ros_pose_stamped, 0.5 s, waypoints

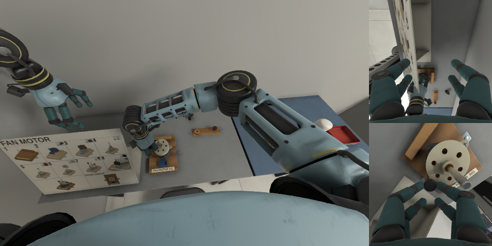R 352 133 909, -5 6 -100, -75 -67 0, 22, tips 19 -19 132, 19 19 131, -19 16 131, -19 -16 131. L 420 312 1115, 0 0 -100, 100 -3 0, 77, tips 18 47 131, 19 -47 131, -19 -47 131, -19 46 131. Base. Head -8 57. Camera 123 -7 1452, 53 -8 -84, -14 -99 0
right_pose: {position: {x: 0.3517, y: 0.1328, z: 0.9094}, orientation: {x: -0.912, y: 0.409, z: 0.038, w: 0.018}}
right_gripper: {position: 0.0216}
right_thumb: {thumb_x: 0.0187, thumb_y: -0.0192, thumb_z: 0.1315}
right_index: {index_x: 0.0186, index_y: 0.0186, index_z: 0.1315}
right_middle: {middle_x: -0.0186, middle_y: 0.0160, middle_z: 0.1308}
right_ring: {ring_x: -0.0186, ring_y: -0.0163, ring_z: 0.1306}
left_pose: {position: {x: 0.4200, y: 0.3123, z: 1.1146}, orientation: {x: 0.717, y: 0.697, z: -0.001, w: 0.000}}
left_gripper: {position: 0.0771}
left_thumb: {thumb_x: 0.0182, thumb_y: 0.0467, thumb_z: 0.1308}
left_index: {index_x: 0.0186, index_y: -0.0466, index_z: 0.1312}
left_middle: {middle_x: -0.0186, middle_y: -0.0465, middle_z: 0.1312}
left_ring: {ring_x: -0.0186, ring_y: 0.0460, ring_z: 0.1313}
base: {forward: 0.0000, left: 0.0000, turn_left: 0.000}
head: {pan: -0.139, tilt: 0.998}

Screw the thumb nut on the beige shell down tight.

right_pose: {position: {x: 0.3734, y: 0.1348, z: 0.9096}, orientation: {x: -0.480, y: 0.876, z: 0.022, w: 0.040}}
right_gripper: {position: 0.0041}
right_thumb: {thumb_x: 0.0186, thumb_y: -0.0085, thumb_z: 0.1273}
right_index: {index_x: 0.0186, index_y: 0.0035, index_z: 0.1257}
right_middle: {middle_x: -0.0186, middle_y: 0.0027, middle_z: 0.1257}
right_ring: {ring_x: -0.0186, ring_y: -0.0031, ring_z: 0.1256}
left_pose: {position: {x: 0.4199, y: 0.3122, z: 1.1146}, orientation: {x: 0.717, y: 0.697, z: 0.000, w: 0.000}}
left_gripper: {position: 0.0770}
left_thumb: {thumb_x: 0.0182, thumb_y: 0.0465, thumb_z: 0.1308}
left_index: {index_x: 0.0186, index_y: -0.0463, index_z: 0.1312}
left_middle: {middle_x: -0.0186, middle_y: -0.0462, middle_z: 0.1312}
left_ring: {ring_x: -0.0186, ring_y: 0.0460, ring_z: 0.1312}
base: {forward: -0.0001, left: 0.0000, turn_left: 0.000}
